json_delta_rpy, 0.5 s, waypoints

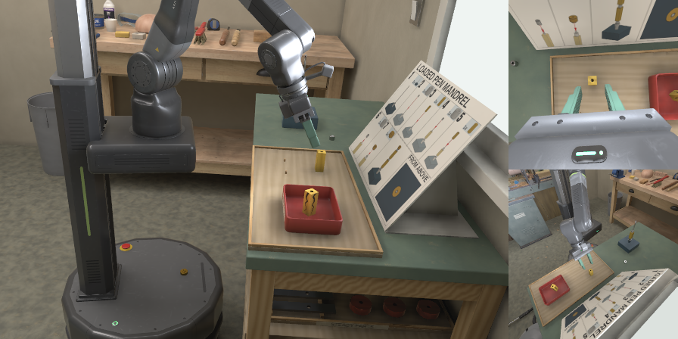R 442 -333 936, 44 -7 -89, -14 -99 1, 43. Camera 110 -1314 1346, 17 88 -44, 98 -16 6

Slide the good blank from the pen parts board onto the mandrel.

{"arm": {"position": {"x": 27.1, "y": -2.7, "z": -51.4}, "rotation": {"roll": 0.4, "pitch": 0.2, "yaw": -1.3}}}
